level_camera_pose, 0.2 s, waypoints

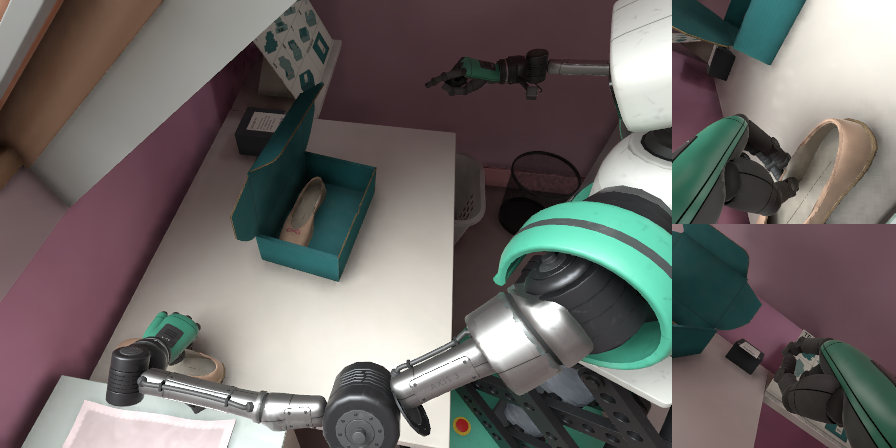R 263 684 950, -67 74 1, -74 -67 4, 0, tips 33 78 94, 29 110 121, 6 40 64, -10 38 59, -22 37 55. L -309 797 332, -32 94 13, -40 -1 -92, 0, tips 16 -38 124, 21 -52 125, 5 -54 125, -13 -48 121, -27 -50 109. Base. Camera 1539, -1 78 62, 100 2 0
R566671488433574501426433504000t500500500i500500500m500500500r500500500l500500500 L423699333468594513460499408000t500500500i500500500m500500500r500500500l500500500 B500500500

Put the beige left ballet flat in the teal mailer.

R566671487433574500426433503000i500499500r500499501 L423689333467594514460500408000t502481492i499512495m500506497r500501500l500499500
